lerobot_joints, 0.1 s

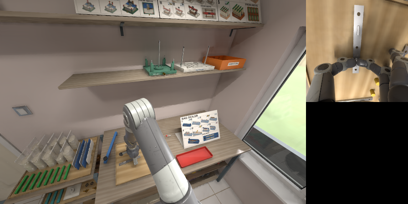R joints -20 41 -3 116 -1 22 2, 534 144 21, 7 1 -100, 99 10 7, 0, tips 0 -13 157, 30 99 175, 0 9 159, -30 100 175. Torso joints 794. Base. Camera 26 130 886, 81 -25 -53, -29 -96 0
{"j1.pos": -19.7, "j2.pos": 41.5, "j3.pos": -3.0, "j4.pos": 115.7, "j5.pos": -0.9, "j6.pos": 21.6, "j7.pos": 1.8, "grip.pos": 0, "thumb_x.pos": 0.0, "thumb_y.pos": -13.2, "thumb_z.pos": 157.0, "index_x.pos": 30.3, "index_y.pos": 98.6, "index_z.pos": 174.9, "middle_x.pos": 0.0, "middle_y.pos": 8.7, "middle_z.pos": 159.4, "ring_x.pos": -30.3, "ring_y.pos": 99.7, "ring_z.pos": 174.7, "t1.pos": 794.5, "forward.pos": 0.0, "left.pos": 0.0, "turn_left.pos": 0.0}

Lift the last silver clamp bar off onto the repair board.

{"j1.pos": -19.7, "j2.pos": 41.5, "j3.pos": -2.9, "j4.pos": 115.7, "j5.pos": -0.8, "j6.pos": 21.5, "j7.pos": 1.8, "grip.pos": 1, "thumb_x.pos": 0.0, "thumb_y.pos": -15.2, "thumb_z.pos": 157.0, "index_x.pos": 30.3, "index_y.pos": 99.5, "index_z.pos": 174.8, "middle_x.pos": 0.0, "middle_y.pos": 10.6, "middle_z.pos": 159.4, "ring_x.pos": -30.3, "ring_y.pos": 99.4, "ring_z.pos": 174.8, "t1.pos": 794.4, "forward.pos": 0.0, "left.pos": 0.0, "turn_left.pos": 0.0}
